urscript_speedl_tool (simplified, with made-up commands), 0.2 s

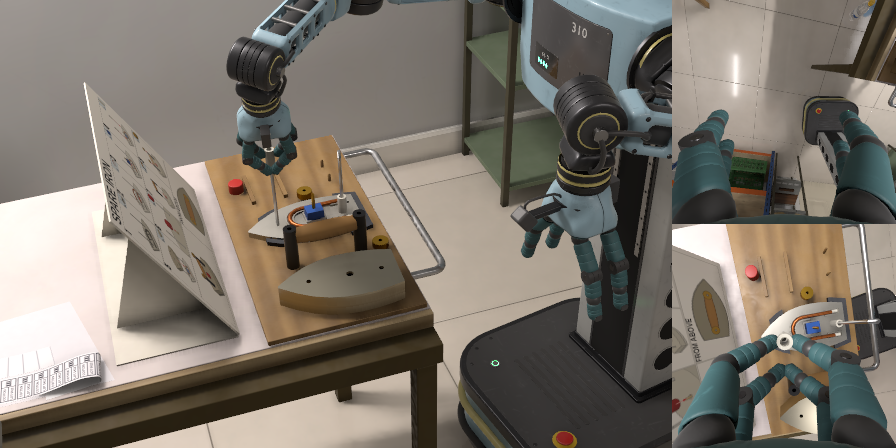R -162 886 1367, -2 95 30, 99 -1 11, 10, tips 19 -12 131, 19 14 131, -19 7 130, -19 -4 131. L 239 780 919, 0 100 0, -44 0 90, 112, tips 19 66 131, 19 -66 131, -19 -66 131, -19 66 131. Base. Camera 1057, -4 60 80, 100 6 0

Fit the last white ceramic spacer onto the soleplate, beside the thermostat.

right: speedl(in_tool([-0.032, -0.003, 0.104, 0.00, 0.00, 0.00]), a=5)
right: rq_move(255)
right: set_thumb([0.000, 0.000, 0.000])
right: set_index([0.000, 0.000, 0.000])
right: set_middle([0.000, 0.000, 0.000])
right: set_ring([0.000, 0.000, 0.000])
left: speedl(in_tool([0.000, 0.000, 0.000, 0.00, 0.00, 0.00]), a=5)
left: rq_move(0)
left: set_thumb([0.000, 0.000, 0.000])
left: set_index([0.000, 0.000, 0.000])
left: set_middle([0.000, 0.000, 0.000])
left: set_ring([0.000, 0.000, 0.000])
set_base([0.000, 0.000, 0.00])
